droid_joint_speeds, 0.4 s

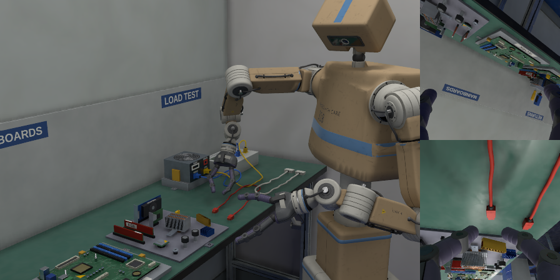R joints 97 -2 136 104 73 -19 24, 395 -294 74, 33 43 -84, -79 61 0, 27, tips 0 -22 146, 0 22 147. L joints -8 16 10 127 -48 -33 -26, 441 216 188, 83 -43 -35, 27 87 -42, 126, tips 0 75 146, 0 -74 147. Torso joints 574. Base. Camera 725 1308 689, -18 -95 -25, -98 19 -2

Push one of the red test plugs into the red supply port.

[-0.03, -0.01, 0.02, -0.05, -0.02, -0.01, 0.04, 0.78, 0.000, 0.000, 0.000, 0.000, 0.000, 0.000, 0.00, 0.00, 0.00, 0.00, 0.00, 0.00, 0.00, 0.00, 0.000, 0.000, 0.000, 0.000, 0.000, 0.000, 0.000, 0.000, 0.000, 0.000]
